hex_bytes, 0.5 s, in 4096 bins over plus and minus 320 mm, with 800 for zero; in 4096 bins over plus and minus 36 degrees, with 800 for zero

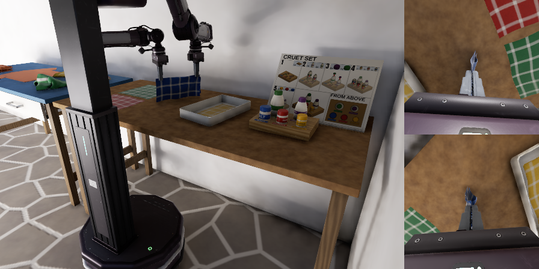R -33 293 1472, 1 100 0, 41 -1 -91, 2. L -220 294 1386, 1 100 0, -41 0 91, 2. Base. Camera 1232, 0 41 91, 100 1 0

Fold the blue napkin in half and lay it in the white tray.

8008097FE8067FE800F8D8007F77FE7FA802800F8E76454D995
